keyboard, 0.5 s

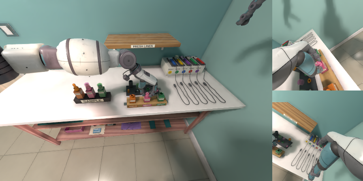R 422 56 371, 0 100 0, -10 0 100, 119, tips 21 -14 152, 30 130 154, 6 130 155. L 71 422 393, 0 100 0, -100 0 -3, 19, tips 25 -37 153, 34 -78 155, 8 -77 153. Base. Head -5 45. Camera 519, 0 71 70, 100 0 0

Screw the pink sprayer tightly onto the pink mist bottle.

L> f1 w1 e46 x17 thumb -3 0 0 index 0 1 0
